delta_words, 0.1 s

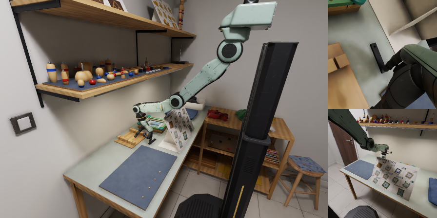R -148 695 1057, -34 93 -16, 94 33 -8, 77, tips 19 -12 148, 20 115 151, 8 52 89, -13 49 80. Base. Camera 741, 1 38 93, 100 -3 0

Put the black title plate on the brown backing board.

R right 1 down 1 tipaway 0 close 3t500506501i500501500m500500500r500500500
